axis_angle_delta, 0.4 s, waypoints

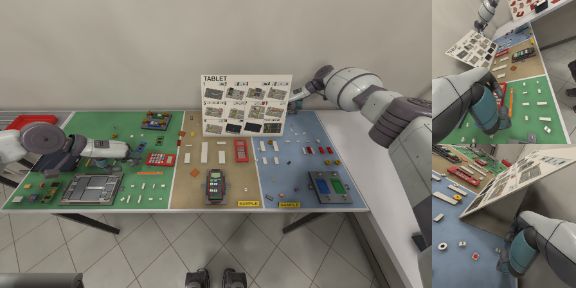R 824 -395 31, 1 0 -100, 18 98 0, 10, tips 24 36 133, 26 80 135, 9 54 93. L 428 343 114, 0 0 -100, -44 90 0, 12, tips 24 -35 133, 26 -81 135, 9 -54 92. Base. Head 0 53. Camera 123 1 666, 60 0 -80, 0 -100 0

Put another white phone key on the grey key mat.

right position: -0.7 -0.1 -2.6; rotation: 0.03 0.08 -1.00 0.8; gripper: 0.4; thumb: 0.0 0.3 0.0; index: 0.1 -0.8 0.0; middle: 0.0 0.0 0.0
left position: 0.0 0.0 0.0; rotation: 0.53 -0.85 0.09 0.1; gripper: 1.3; thumb: 0.0 0.0 0.0; index: -0.1 0.0 0.0; middle: 0.0 0.0 0.0
base: 0.0 0.0 0.0
